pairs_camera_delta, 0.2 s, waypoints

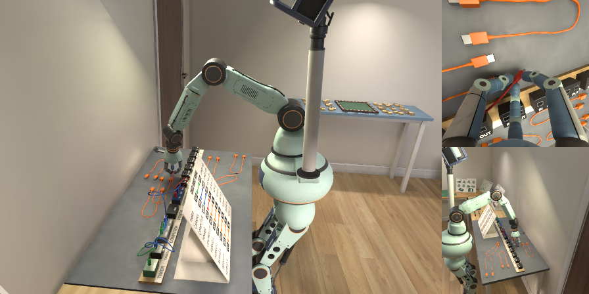R -245 120 1680, -9 72 69, 73 -42 54, 14, tips 0 -13 147, 18 11 148, -10 5 147. Base. Camera 843, 4 -91 -41

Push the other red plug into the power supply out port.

rotation rx=-0.3 ry=-0.1 rz=-0.2 grip=-4 thumb thumb_x=+0 thumb_y=+0 thumb_z=+0 index index_x=-4 index_y=-3 index_z=-1 middle middle_x=+1 middle_y=-1 middle_z=+0 | base forward=+0 left=+0 turn_left=+0.0
